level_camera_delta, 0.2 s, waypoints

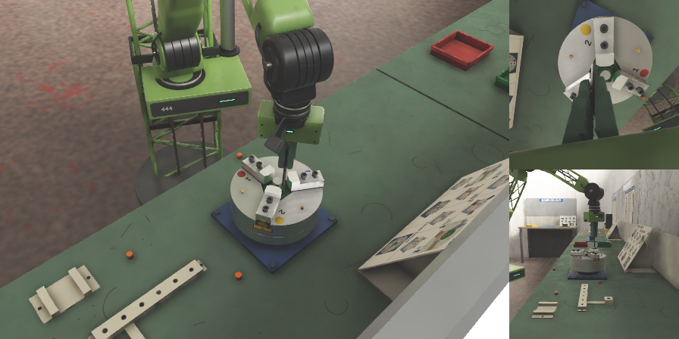R 76 625 614, 0 100 0, -99 0 15, 5. Base. Camera 838, 2 72 70, 100 -2 0

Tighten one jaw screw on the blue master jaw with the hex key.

R506499505500458500495 B500500500
